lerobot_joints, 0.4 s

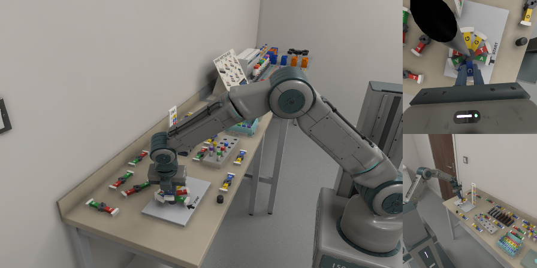R joints 71 43 -7 85 -20 53 99, 138 -591 884, -33 -11 -94, -31 95 0, 14. Torso joints 470. Base. Camera 815 -222 1491, -83 -32 -46, -37 93 2
{"j1.pos": 70.5, "j2.pos": 42.8, "j3.pos": -6.8, "j4.pos": 84.7, "j5.pos": -20.0, "j6.pos": 53.1, "j7.pos": 98.9, "grip.pos": 13, "t1.pos": 470.4, "forward.pos": 0.0, "left.pos": 0.0, "turn_left.pos": 0.0}

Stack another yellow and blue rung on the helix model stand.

{"j1.pos": 70.5, "j2.pos": 42.8, "j3.pos": -6.8, "j4.pos": 84.7, "j5.pos": -20.0, "j6.pos": 53.1, "j7.pos": 98.9, "grip.pos": 31, "t1.pos": 470.3, "forward.pos": 0.0, "left.pos": 0.0, "turn_left.pos": 0.0}
